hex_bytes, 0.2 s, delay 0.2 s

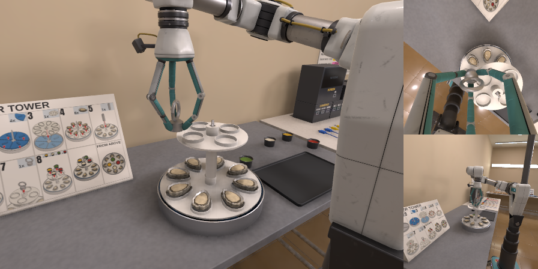R -56 177 486, 0 100 0, 71 0 71, 26, tips 0 -19 198, 18 11 199, -16 9 199. Base. Camera 1253, 1 38 92, 100 -1 0

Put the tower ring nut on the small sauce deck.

71697378C8057F7532EF6800800800800800800800800800800800800
